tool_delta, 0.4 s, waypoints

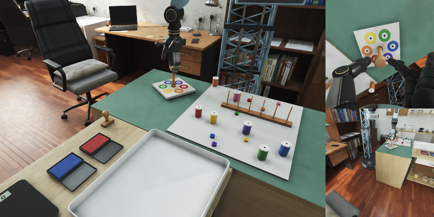R 53 463 1107, 0 100 1, -24 -1 97, 45, tips 0 -35 176, 30 124 158, 0 32 178, -30 124 158. Base. Camera 1390, -1 56 83, 100 2 0

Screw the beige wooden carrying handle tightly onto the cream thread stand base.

R500501500501500403501t500500500i500500500m500500500r500500500 B500500500
